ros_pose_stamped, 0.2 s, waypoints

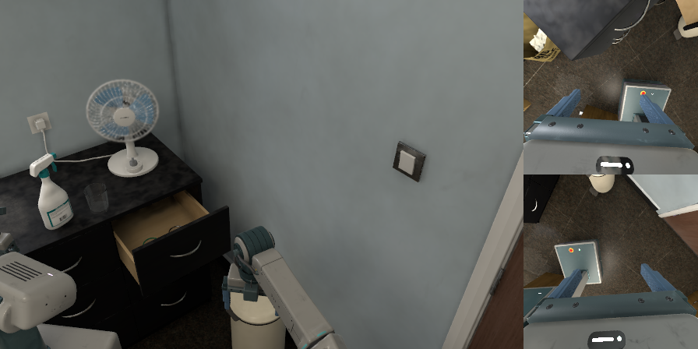R 291 -407 461, 2 3 -100, -1 -100 -3, 110. L 449 379 319, 0 0 -100, 0 -100 0, 110. Camera -401 -511 1369, 80 10 -59, 13 -99 1
right_pose: {position: {x: 0.2909, y: -0.4074, z: 0.4610}, orientation: {x: -1.000, y: 0.004, z: -0.009, w: 0.013}}
right_gripper: {position: 0.1100}
left_pose: {position: {x: 0.4494, y: 0.3785, z: 0.3189}, orientation: {x: 1.000, y: 0.000, z: 0.000, w: 0.000}}
left_gripper: {position: 0.1100}

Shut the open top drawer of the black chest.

right_pose: {position: {x: 0.3267, y: -0.3903, z: 0.4279}, orientation: {x: -0.995, y: 0.022, z: -0.045, w: 0.083}}
right_gripper: {position: 0.0960}
left_pose: {position: {x: 0.4499, y: 0.3779, z: 0.3187}, orientation: {x: 1.000, y: 0.000, z: 0.000, w: 0.000}}
